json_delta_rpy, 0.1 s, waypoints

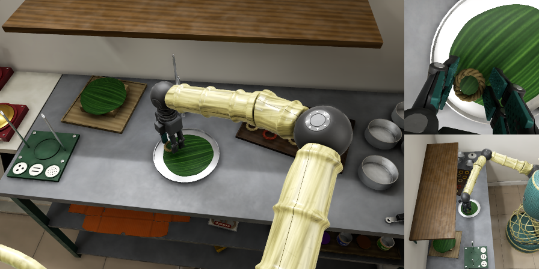R 776 32 53, 0 0 -100, -68 -74 -1, 47. Base. Camera 106 -189 958, 61 10 -78, 12 -99 -4

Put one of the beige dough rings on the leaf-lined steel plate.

{"arm": {"position": {"x": 0.0, "y": 0.0, "z": -15.1}, "rotation": {"roll": -0.2, "pitch": -0.3, "yaw": -0.5}, "grip": 0.41}}
